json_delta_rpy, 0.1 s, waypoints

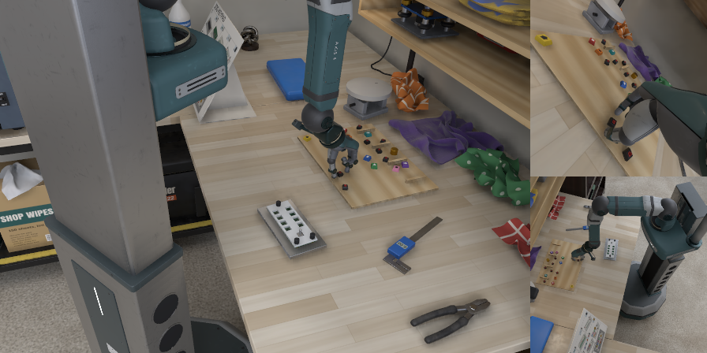R 517 -148 23, -1 -2 -100, 95 -31 0, 18, tips 15 24 124, 16 69 125, 6 44 74. Base. Camera -430 -616 761, 64 49 -59, 62 -79 2

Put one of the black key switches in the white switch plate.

{"arm": {"position": {"x": -0.1, "y": -0.1, "z": -1.0}, "rotation": {"roll": -0.1, "pitch": -0.1, "yaw": -0.1}, "grip": 0.15, "thumb": {"thumb_x": 0.0, "thumb_y": 4.0, "thumb_z": 0.0}, "index": {"index_x": 0.0, "index_y": -4.0, "index_z": 0.0}, "middle": {"middle_x": -0.1, "middle_y": 0.0, "middle_z": 0.1}}}
